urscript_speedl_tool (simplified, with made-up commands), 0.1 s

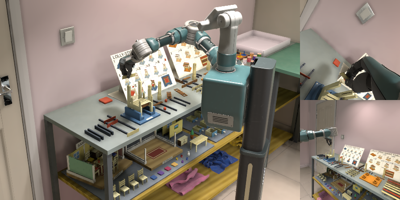R -106 804 1952, 4 97 25, -67 -16 72, 0, tips 15 42 124, 23 54 125, 7 53 126, -10 43 56, -22 41 51. Base. Camera 1037, 0 43 90, 100 -1 0

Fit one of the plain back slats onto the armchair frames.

speedl(in_tool([-0.098, -0.104, 0.072, -0.07, 0.02, -0.13]), a=5)
rq_move(255)
set_thumb([0.000, 0.000, 0.000])
set_index([0.000, 0.000, 0.000])
set_middle([0.000, 0.000, 0.000])
set_ring([0.000, 0.000, 0.000])
set_little([0.000, 0.000, 0.000])
set_base([0.000, 0.000, 0.00])
